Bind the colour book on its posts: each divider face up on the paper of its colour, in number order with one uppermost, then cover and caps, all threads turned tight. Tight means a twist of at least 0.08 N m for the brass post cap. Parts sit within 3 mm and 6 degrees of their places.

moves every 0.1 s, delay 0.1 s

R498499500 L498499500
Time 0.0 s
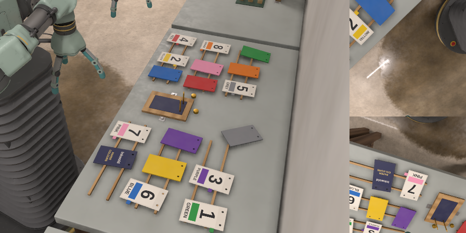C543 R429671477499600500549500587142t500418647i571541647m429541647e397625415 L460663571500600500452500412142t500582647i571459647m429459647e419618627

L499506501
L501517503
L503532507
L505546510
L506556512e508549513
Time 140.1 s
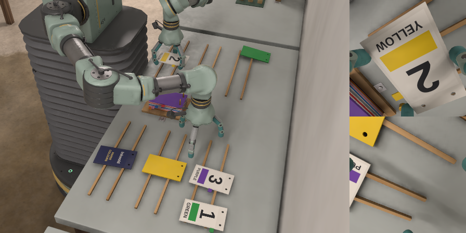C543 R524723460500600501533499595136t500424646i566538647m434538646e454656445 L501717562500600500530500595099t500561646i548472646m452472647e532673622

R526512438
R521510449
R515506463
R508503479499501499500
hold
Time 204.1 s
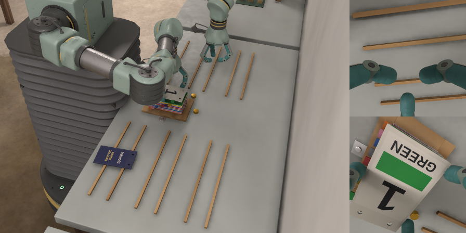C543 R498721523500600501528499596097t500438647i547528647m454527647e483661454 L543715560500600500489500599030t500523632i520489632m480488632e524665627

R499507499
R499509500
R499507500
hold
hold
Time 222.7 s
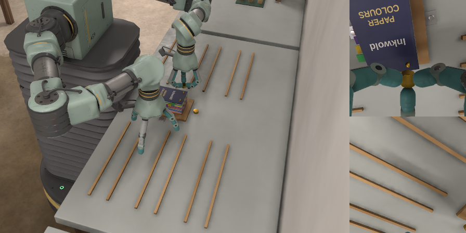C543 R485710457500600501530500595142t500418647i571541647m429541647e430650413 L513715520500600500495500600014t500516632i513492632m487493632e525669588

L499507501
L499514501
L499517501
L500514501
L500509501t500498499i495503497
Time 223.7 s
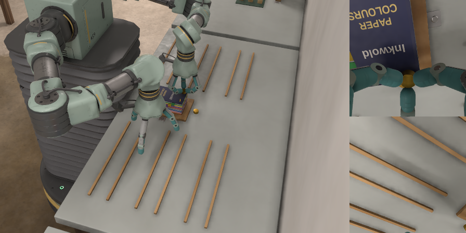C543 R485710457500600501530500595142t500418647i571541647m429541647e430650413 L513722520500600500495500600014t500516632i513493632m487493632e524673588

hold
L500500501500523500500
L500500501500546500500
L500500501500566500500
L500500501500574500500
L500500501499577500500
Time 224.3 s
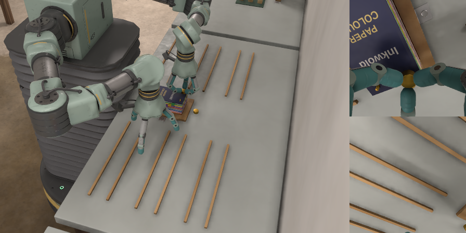C543 R485710457500600501530500595142t500418647i571541647m429541647e430650413 L513722520500600500539500592014t500516632i513493632m487493632e525668589

L500500501499578500500
L500500501499578500500
L500500501500578500500
L501500501500578500500e501481499
L501500501500579500500
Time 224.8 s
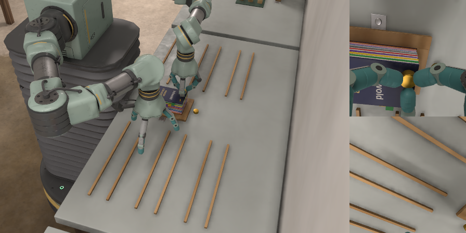C543 R485710457500600501530500595142t500418647i571541647m429541647e430650413 L513722520500600500599500514014t500516632i513493632m487493632e526659589

L501500500500579500500
L500500500499579500500
L500500500499578500500
L500500500499578500500
L500500500500578500500
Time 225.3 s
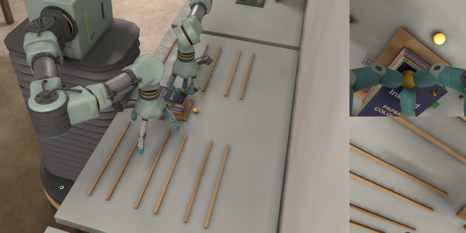C543 R485710457500600501530500595142t500418647i571541647m429541647e430650413 L513722520499600500562500422014t500516632i513492632m487493632e526652588

L500500500500579500500
L499500500500579500500
L499500500499579500500
L499500500499578500500
L499500500499578500500
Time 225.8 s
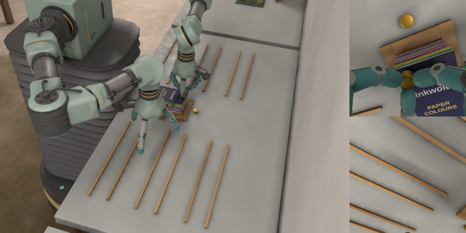C543 R485710457500600501530500595142t500418647i571541647m429541647e430650413 L513722520500600501474501403014t500516632i513492632m487493632e525646587

L499500500499579500500
L499500500500579500500
L499500500500579500500
L499500500500579500500
L499500501500578501500e498494496
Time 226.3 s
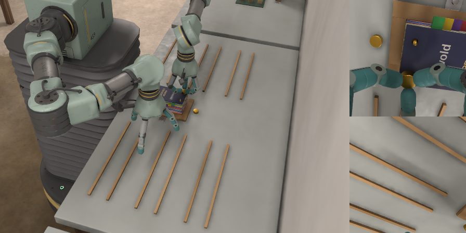C543 R485710457500600501530500595142t500418647i571541647m429541647e430650413 L513722520500600500404501473014t500516632i512492632m487493632e524640585

L499500501500575501500
L499500501500555500500i497504498
L499500501500533500500
hold
hold
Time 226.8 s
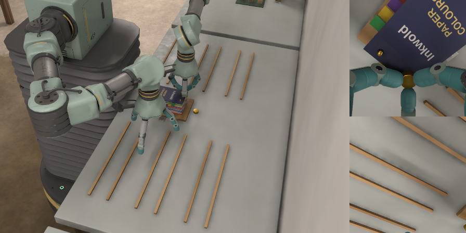C543 R485710457500600501530500595142t500418647i571541647m429541647e430650413 L513722520500600500417500556014t500516632i513493632m487493632e523637584

hold
hold
L498499501500494500500t500499499i498502498m502500499
L498499501500486500500t500499500i499500500m501500500
L498499501500466500500t500502500i501499500m499499500
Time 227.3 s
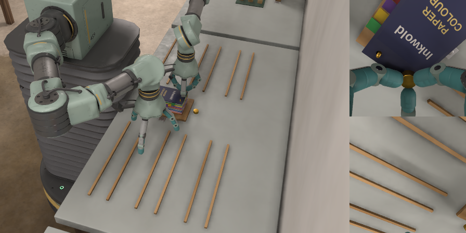C543 R485710457500600501530500595142t500418647i571541647m429541647e430650413 L513722520500600500418500557015t500516632i513493632m487493632e523637584

L499499501500447500500t500503500i503498500m497499500
L499499501500433500500t500504500i504498500m496498500
L499499501500426500500
L500499501500423499500
L499499501500422500500
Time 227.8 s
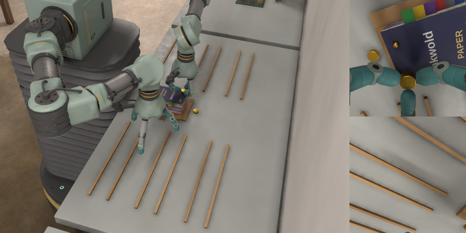C543 R485710457500600501530500595142t500418647i571541647m429541647e430650413 L513722520500600501401500488022t500520632i516491632m483491632e524640585

L499499501500422500500i501499501m499499501
L499498501500422500500
L499499501500423499500e503518504
L499499501500423499500
L499499502500423499500
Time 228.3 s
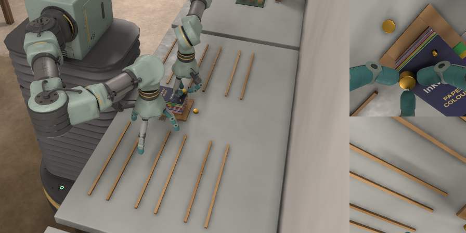C543 R485710457500600501530500595142t500418647i571541647m429541647e430650413 L513722520500600500460500408024t500520632i517490633m483490633e525646587

L500499502500422500500
L500499502500422500500
L499499501500422500500
L499499501500422500500
L499499500500422500500
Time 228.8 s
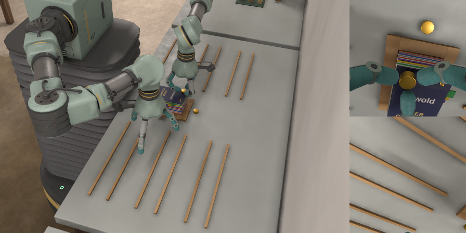C543 R485710457500600501530500595142t500418647i571541647m429541647e430650413 L513722520500600500559500419024t500520632i517490633m482490633e526653588

L499499501500422500500
L499499501500422500500
L499499501500422500500e499524500
L499498501500423500500
L499499501501423500500
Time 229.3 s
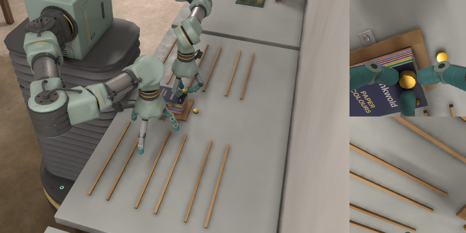C543 R485710457500600501530500595142t500418647i571541647m429541647e430650413 L513722520500600499599500510024t500520632i517490633m482490633e526661589

L499499502501423500500
L499499501501422500500
L499499501500426500500
L499499501500445500500
hold
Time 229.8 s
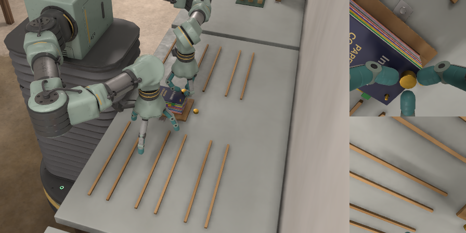C543 R485710457500600501530500595142t500418647i571541647m429541647e430650413 L513722520500600500543500590024t500520632i517490633m482490633e525669589

L500499501500487500500
hold
hold
hold
Lt500495501i496503500m505503500
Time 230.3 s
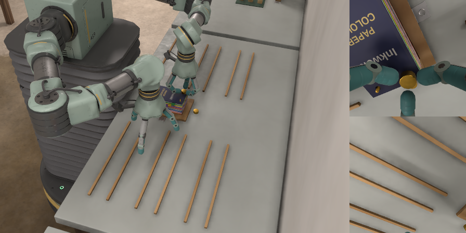C543 R485710457500600501530500595142t500418647i571541647m429541647e430650413 L513722520500600500525500597024t500520632i517490633m482490633e525670589

hold
Lt500495500i495503500
Lt500500499i495502500m505503500
L499499501t500500499i499501499m502501499
Lt500497498i496502497m504502497
Li496502496m505502496
hold
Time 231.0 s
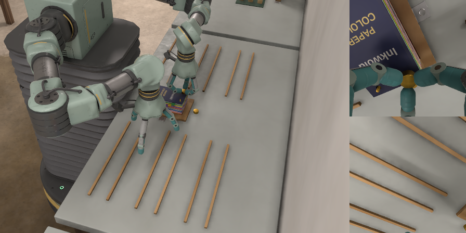C543 R485710457500600501530500595142t500418647i571541647m429541647e430650413 L513722520500600500526500597014t500516632i513493632m488493633e525670589

L499500502500512500500m504502497
L499500501500534500500
L499500501500556500500
L499499501499570500500
L499499501499576500500e502482500
L499499501499578500500
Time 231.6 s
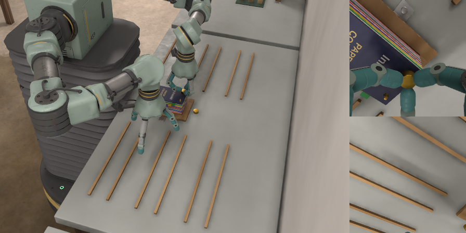C543 R485710457500600501530500595142t500418647i571541647m429541647e430650413 L513722520500600500565500576014t500516632i513492632m487493632e525666589

L500499501499578500500
L500499501500578500500
L500499501500577500500
L500499501500577500500i497504498m504503497
L500499501499577500500
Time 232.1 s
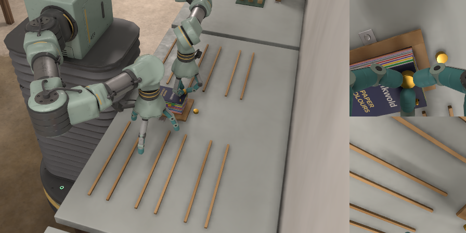C543 R485710457500600501530500595142t500418647i571541647m429541647e430649413 L513722520500600500596500472014t500515632i513492632m487493632e526656588

L500499501499578500500
L500499501499578500500
L500499501500578500500
L500499501500578500500
L500499501500578500500
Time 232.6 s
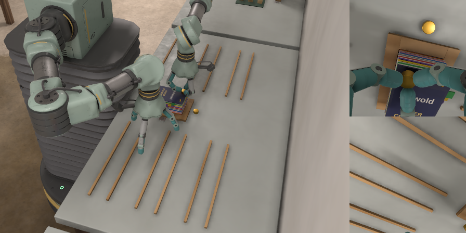C543 R485710457500600501530500595142t500418647i571541647m429541647e430649413 L513722520500600500525500403014t500515632i513492632m487493632e526648587

L500499500500578500500
L499499500500577500500
L499499500500577500500
L499499501500578500500
L499499500500578501500e498492497
